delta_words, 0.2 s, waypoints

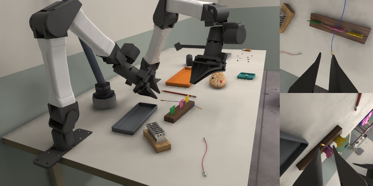R 41 353 872, 81 58 -9, 49 -58 64, 24. L 175 283 809, -30 90 -32, 53 44 72, 20. Camera 409, -3 37 93, 100 7 0

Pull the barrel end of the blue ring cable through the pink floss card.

R left 7 up 40 away 10 tipaway 0 L right 0 tipaway 0
